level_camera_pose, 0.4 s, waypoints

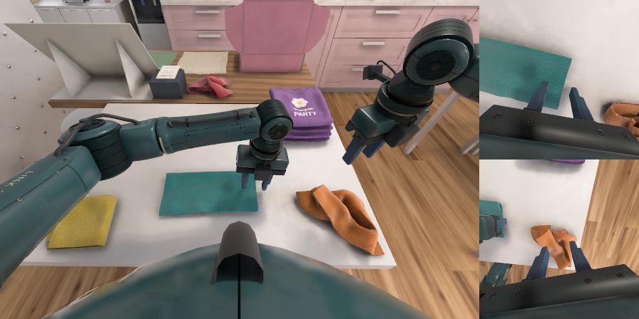R 246 317 291, 0 100 9, 94 -3 34, 41. L 38 452 310, -11 99 -1, 99 11 1, 43. Base. Head 0 49. Camera 1287, 0 75 66, 100 0 0
R562579323500600509594497534041 L510613327489599499599511501043 B500500500 E500500

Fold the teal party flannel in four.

L510618327489599499599511502043
